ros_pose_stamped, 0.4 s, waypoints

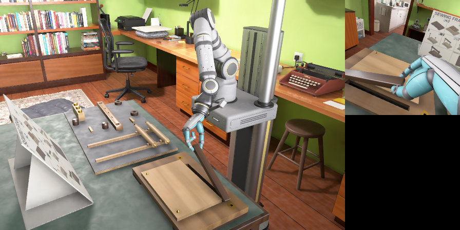R 434 339 126, 5 50 -87, 100 -6 2, 9, tips 14 25 104, 13 54 105, 5 38 52. Base. Camera 900 1014 620, -44 -79 -42, -87 49 0
pose: {position: {x: 0.4339, y: 0.3390, z: 0.1260}, orientation: {x: -0.702, y: -0.664, z: -0.195, w: 0.170}}
gripper: {position: 0.0090}
thumb: {thumb_x: 0.0141, thumb_y: 0.0247, thumb_z: 0.1044}
index: {index_x: 0.0131, index_y: 0.0544, index_z: 0.1048}
middle: {middle_x: 0.0053, middle_y: 0.0383, middle_z: 0.0524}
base: {forward: 0.0000, left: 0.0000, turn_left: 0.000}

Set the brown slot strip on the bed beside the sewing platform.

pose: {position: {x: 0.4356, y: 0.2997, z: 0.0871}, orientation: {x: -0.700, y: -0.666, z: -0.194, w: 0.170}}
gripper: {position: 0.0000}
thumb: {thumb_x: 0.0151, thumb_y: 0.0357, thumb_z: 0.1014}
index: {index_x: 0.0147, index_y: 0.0449, index_z: 0.1020}
middle: {middle_x: 0.0053, middle_y: 0.0378, middle_z: 0.0529}
base: {forward: 0.0002, left: -0.0001, turn_left: 0.000}
